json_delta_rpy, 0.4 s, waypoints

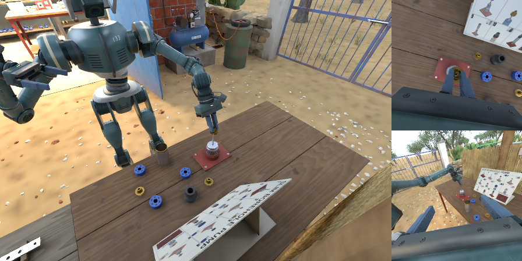R 343 -218 424, 47 84 -25, 88 -48 6, 110. L 656 277 193, 44 4 -90, 11 -99 1, 15. Base. Camera 1112 -87 725, -63 37 -69, 52 86 -1

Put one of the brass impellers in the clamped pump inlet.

{"left": {"position": {"x": 0.0, "y": 0.8, "z": -11.2}, "rotation": {"roll": -0.5, "pitch": -0.1, "yaw": -0.5}, "grip": 0.07}}
